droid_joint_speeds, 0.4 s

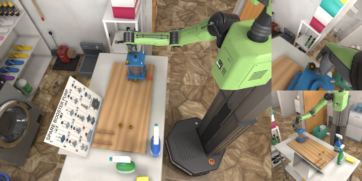R joints 18 39 79 -103 91, 447 -542 211, 0 0 -100, -27 -96 0, 14, tips 6 28 123, 15 72 126, 7 44 74, -10 40 66. Torso joints 909. Base. Camera 531 427 1169, -5 -54 -84, -98 19 -7

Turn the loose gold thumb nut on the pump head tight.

[0.07, 0.00, -0.13, 0.27, -0.32, 0.73, 0.014, -0.012, 0.004, 0.000, 0.000, 0.000, 0.000, 0.000, 0.000, 0.000, 0.000, 0.000, 0.000, 0.000, 0.000, 0.004]
